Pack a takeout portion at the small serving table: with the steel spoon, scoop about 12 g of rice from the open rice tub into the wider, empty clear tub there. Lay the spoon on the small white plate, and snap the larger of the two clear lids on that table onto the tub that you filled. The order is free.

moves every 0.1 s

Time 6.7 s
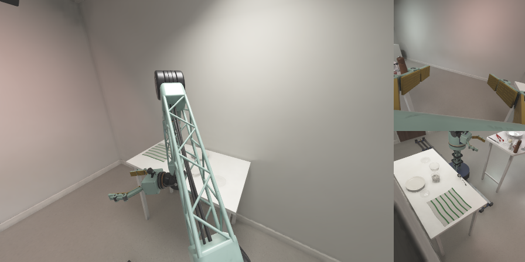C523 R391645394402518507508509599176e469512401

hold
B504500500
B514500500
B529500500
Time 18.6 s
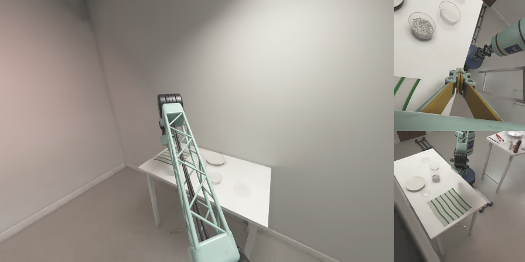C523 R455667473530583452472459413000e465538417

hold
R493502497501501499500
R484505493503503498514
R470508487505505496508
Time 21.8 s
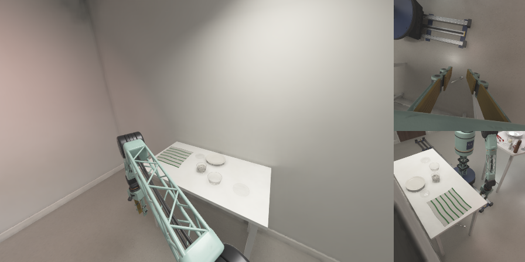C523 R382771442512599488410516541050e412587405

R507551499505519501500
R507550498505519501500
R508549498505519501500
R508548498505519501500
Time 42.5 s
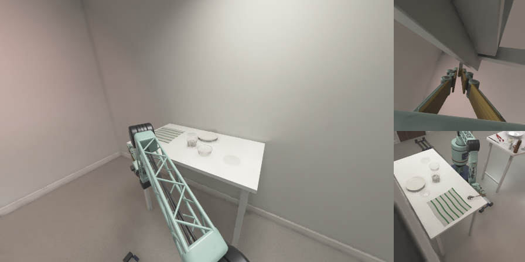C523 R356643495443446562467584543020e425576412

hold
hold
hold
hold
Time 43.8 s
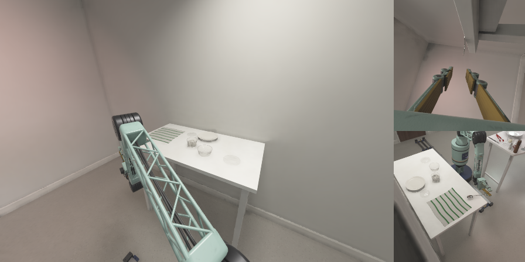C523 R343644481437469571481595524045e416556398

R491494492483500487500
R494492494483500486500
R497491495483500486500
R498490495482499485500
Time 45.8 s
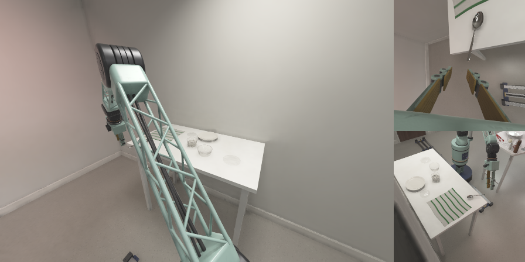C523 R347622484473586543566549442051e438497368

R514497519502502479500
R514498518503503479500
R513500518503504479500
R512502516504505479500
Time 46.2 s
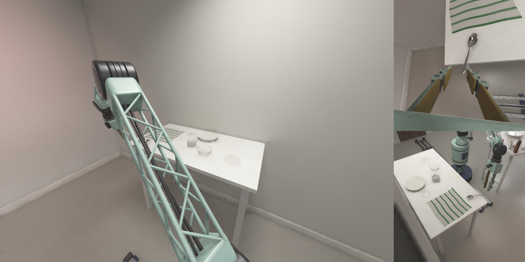C523 R353619491499590543576529441051e429508373

R512504516504507479500
R511505516504508480500
R512507517504510480500
R511507516505511481500
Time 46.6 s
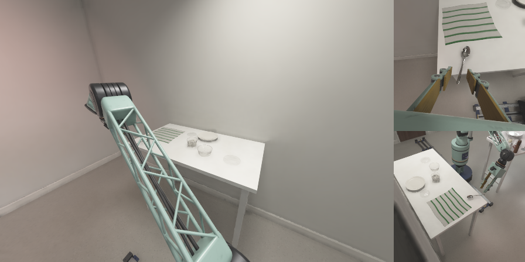C523 R359619498529585544575509434051e416526379

R510507515506511483500
R510507514507511485500
R508507510506509488500
R504507506505506492500
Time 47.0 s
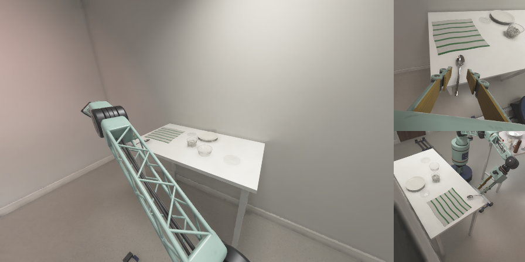C523 R363621504549576543565501424051e406549385

R502504503503503495500
hold
hold
R500502500
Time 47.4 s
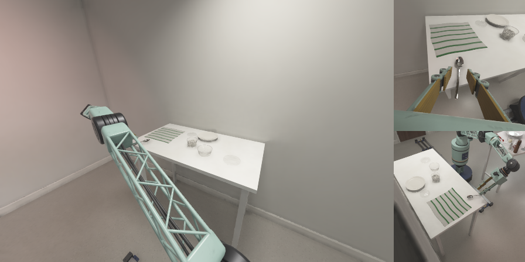C523 R364622504554573543563500422051e404556386

R500502500501500500493
R503507502502500501500
R506514504503499502484
R511522507504498503500
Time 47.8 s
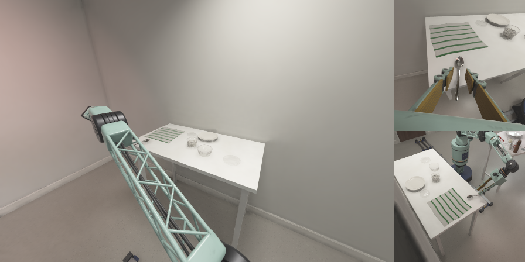C523 R365625505553572545563502422035e405552386

R513525508505497504494
R511523506504497505500
R507519504
R504512502
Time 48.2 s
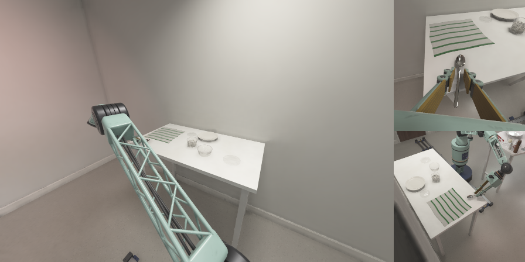C523 R369634508549571551565509425029e409544385

R502508502
R501503501
R500504501500500501471
hold
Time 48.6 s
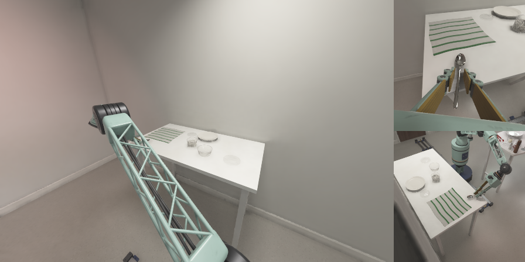C523 R369635508548571551565510425029e409544385

hold
R500503502
hold
hold
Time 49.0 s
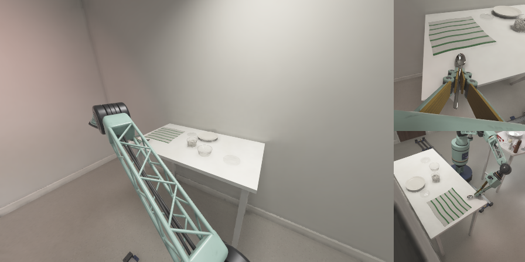C523 R370636508548571551565510425005e409543385

hold
hold
R502496502
R504490504
R509478506499500501500
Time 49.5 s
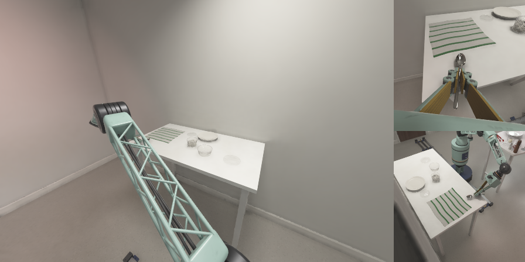C523 R371633509548571551565510425005e410543385

R514470506497500501500
R523466503494502503500
R532467500490504505500
R540468496486505507500
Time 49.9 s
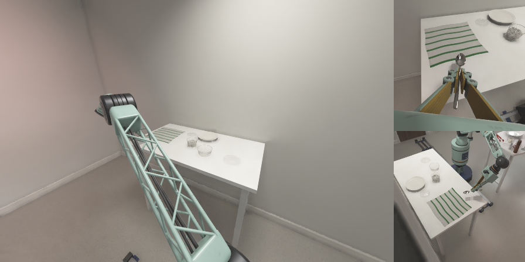C523 R381620510546578543563506422005e418534387

R544471493483505509500
R547473492482505510500
R548475493482504511500
R549477493483503511500
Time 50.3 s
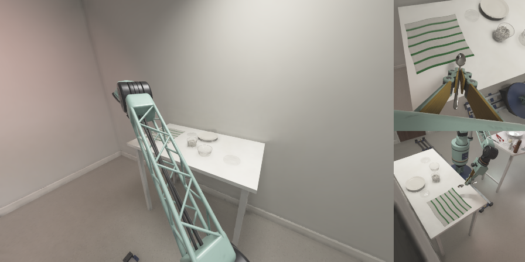C523 R400609507535591522559497419005e435523391

R550479494483503512500
R550480494483503512500
R551482495483502513500
R551485495484502514500
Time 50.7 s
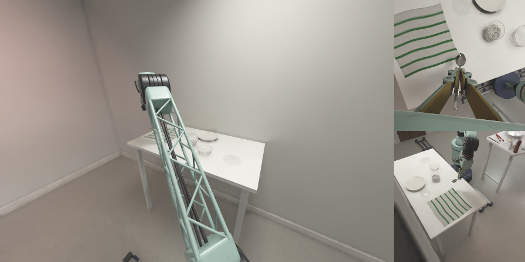C523 R420601505519598501558490419005e454515397

R552486495485502515500
R552489495486501515500
R552491495486501516500
R553493495487501516500
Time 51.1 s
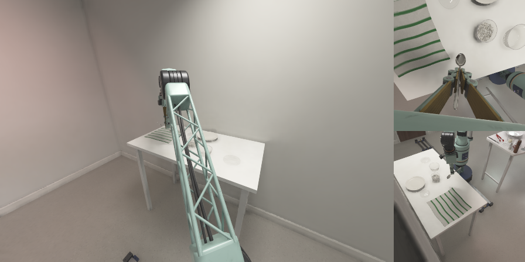C523 R441597503498599484559488420005e474512403

R554495495488501517500
R553496495489501517500
R553499496489501518500
R553502495490501518500
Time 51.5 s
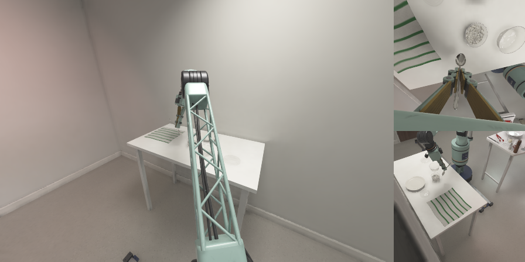C523 R462595501474592471561492421005e496512408

R553504495491502518500
R550504494492502518500
R546505495493502516500
R534505496494501512500
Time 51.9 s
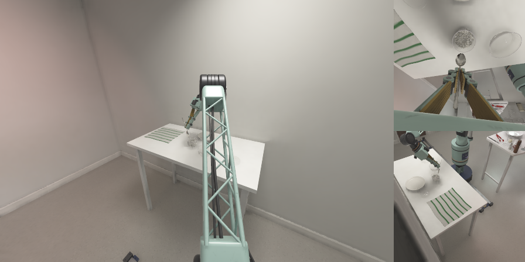C523 R480597500455582464560498420005e516516412

R521504498496501508500
R509502499
R505501499499499501500
hold
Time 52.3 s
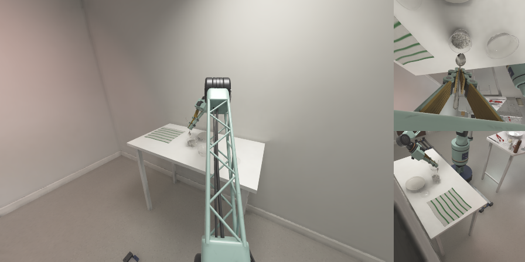C523 R486598499448577462560500420005e523519414

hold
hold
hold
hold
R500509500
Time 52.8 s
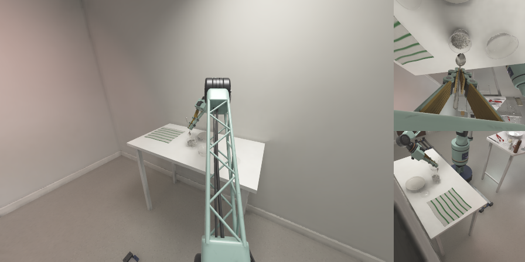C523 R486598499448577461560500420005e523519414

R501518500499500501500
R500528500500501500500
R500529500502501498500
R497524498506500492500
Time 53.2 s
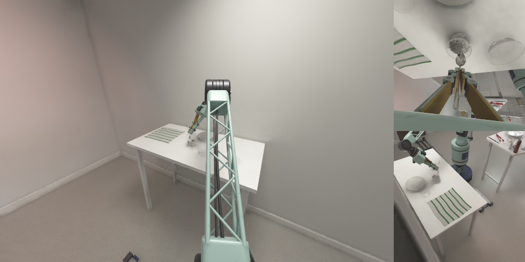C523 R486609499448577462559500420005e523521416

R496517497510500487500
R494510495513500483500
R494508495514500481500
R493508495514500481500
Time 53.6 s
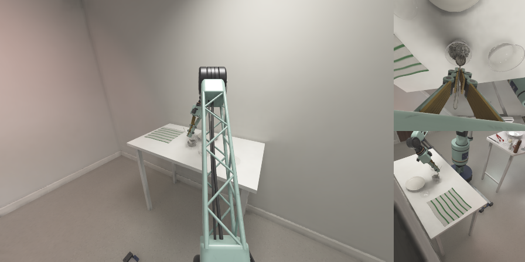C523 R484614497465590474559500419005e515508406

R494508495514500481500
R494508496514500481500
R495507496513500481500
R495507497513499482500
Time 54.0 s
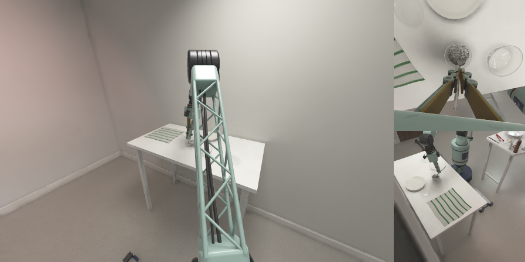C523 R481618495488599491559500419006e504495394

R496507497513499482500
R497506498513500482500
R497504498513500482500
R496501497512500483500
